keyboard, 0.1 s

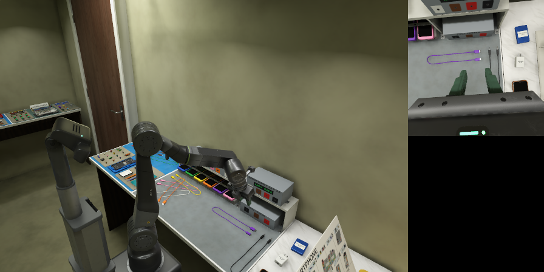R 196 761 920, 29 91 30, 72 0 -69, 36. Base. Camera 1013, 0 43 90, 100 -1 0

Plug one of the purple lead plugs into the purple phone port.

> f9
